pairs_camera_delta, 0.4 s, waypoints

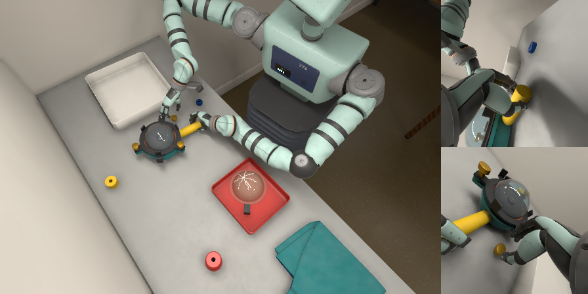R -195 -142 1123, -3 49 87, -74 58 -35, 35, tips 12 15 104, 17 63 105, 3 61 104. L -102 -88 1137, -54 42 73, 56 83 -5, 25, tips 14 -20 104, 19 -58 105, 6 -58 105. Base. Camera 979, 1 -48 -88

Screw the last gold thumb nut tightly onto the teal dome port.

R: position x=+2 y=+13 z=+26 rotation rx=+1.8 ry=+2.2 rz=-1.1 grip=+3 thumb thumb_x=+0 thumb_y=+0 thumb_z=+0 middle middle_x=+0 middle_y=+7 middle_z=+2 | L: position x=+0 y=+1 z=+1 rotation rx=+0.3 ry=+0.1 rz=-0.3 grip=-15 thumb thumb_x=+11 thumb_y=-52 thumb_z=-39 index index_x=-3 index_y=+38 index_z=-23 middle middle_x=-2 middle_y=+23 middle_z=-10 | base forward=+0 left=+0 turn_left=+0.0
